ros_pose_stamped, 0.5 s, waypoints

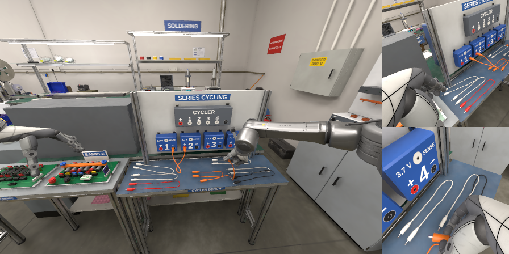R 672 -252 870, 36 50 -78, 23 -86 -45, 0, tips 18 40 122, 19 63 122, 7 48 68, -11 46 61. L 513 400 1060, -12 -32 -94, -94 34 1, 104, tips 9 10 133, 25 -112 135, 6 -113 135, -11 -113 131. Base. Camera 146 -6 1342, 90 -7 -44, -8 -100 0
right_pose: {position: {x: 0.6724, y: -0.2516, z: 0.8698}, orientation: {x: -0.942, y: -0.063, z: -0.209, w: 0.254}}
right_gripper: {position: 0.0000}
right_thumb: {thumb_x: 0.0179, thumb_y: 0.0398, thumb_z: 0.1217}
right_index: {index_x: 0.0187, index_y: 0.0634, index_z: 0.1224}
right_middle: {middle_x: 0.0073, middle_y: 0.0484, middle_z: 0.0680}
right_ring: {ring_x: -0.0107, ring_y: 0.0461, ring_z: 0.0607}
left_pose: {position: {x: 0.5128, y: 0.4002, z: 1.0599}, orientation: {x: 0.566, y: -0.806, z: 0.098, w: 0.144}}
left_gripper: {position: 0.1037}
left_thumb: {thumb_x: 0.0088, thumb_y: 0.0100, thumb_z: 0.1331}
left_index: {index_x: 0.0249, index_y: -0.1124, index_z: 0.1349}
left_middle: {middle_x: 0.0065, middle_y: -0.1126, middle_z: 0.1353}
left_ring: {ring_x: -0.0113, ring_y: -0.1133, ring_z: 0.1313}
base: {forward: 0.0000, left: 0.0000, turn_left: 0.000}

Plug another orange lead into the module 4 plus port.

right_pose: {position: {x: 0.7201, y: -0.2957, z: 0.8941}, orientation: {x: -0.934, y: 0.110, z: -0.201, w: 0.275}}
right_thumb: {thumb_x: 0.0189, thumb_y: 0.0558, thumb_z: 0.1157}
right_index: {index_x: 0.0214, index_y: 0.0476, index_z: 0.1146}
right_middle: {middle_x: 0.0073, middle_y: 0.0484, middle_z: 0.0679}
right_ring: {ring_x: -0.0107, ring_y: 0.0456, ring_z: 0.0606}
left_pose: {position: {x: 0.5127, y: 0.4001, z: 1.0596}, orientation: {x: 0.566, y: -0.806, z: 0.098, w: 0.144}}
base: {forward: 0.0001, left: 0.0000, turn_left: 0.000}
